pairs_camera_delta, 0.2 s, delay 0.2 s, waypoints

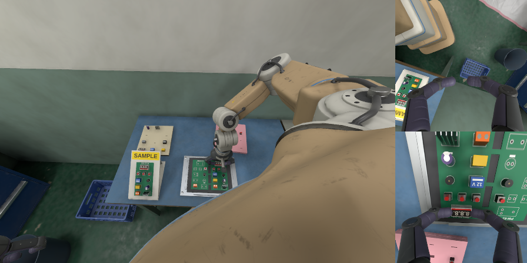R 102 161 689, 1 59 81, -100 -3 3, 30, tips 0 -23 129, 0 23 130. L -417 299 349, 0 61 79, -93 30 -23, 19, tips 0 18 130, 0 -17 130. Base. Head -40 53. Camera 660, 0 -60 -80

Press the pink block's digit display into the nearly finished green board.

R: position x=+0 y=+0 z=+0 grip=+14 thumb thumb_x=+0 thumb_y=-8 thumb_z=+0 index index_x=+0 index_y=+7 index_z=+0 | L: position x=+0 y=+0 z=+0 rotation rx=+0.1 ry=+0.2 rz=-0.2 grip=+1 thumb thumb_x=+0 thumb_y=+0 thumb_z=+0 index index_x=+0 index_y=+0 index_z=+0 | base forward=+0 left=+0 turn_left=+0.0 | head pan=+0.1 tilt=+0.0
